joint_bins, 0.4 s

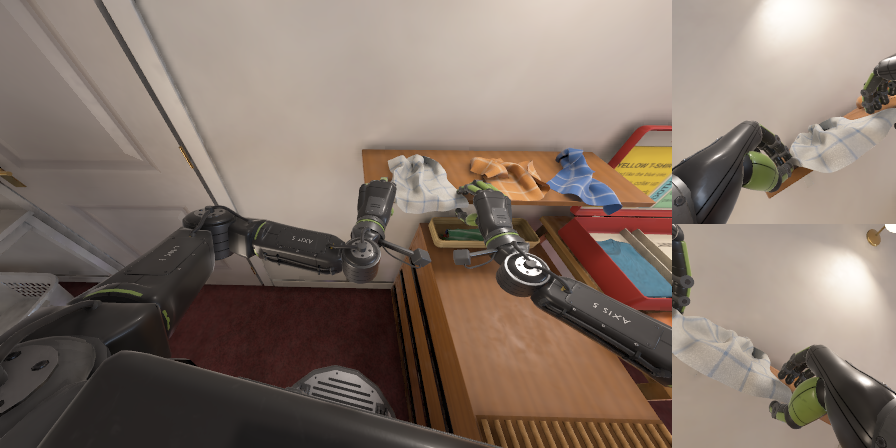R joints 44 62 -68 116 -39 -41 109, 566 -214 1027, 78 21 -59, 59 6 81, 33, tips 15 23 125, 21 71 126, 4 71 125, -13 71 122, -27 73 109. L joints 62 20 -90 115 -27 -88 93, 524 -26 1045, 78 -14 -61, -62 -1 -78, 0, tips 16 -44 123, 21 -56 125, 3 -56 125, -12 -51 122, -27 -54 109. Torso joints 465. Base. Head 12 50. Camera 99 14 1429, 63 13 -77, 21 -98 0

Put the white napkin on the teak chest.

135 131 126 132 146 128 118 69 128 131 128 128 125 128 128 126 128 128 125 128 128 125 128 128 128 128 128 128 128 128 0 128 128 128 128 128 128 128 128 128 128 128 128 128 128 128 128 128 128 128 128 128
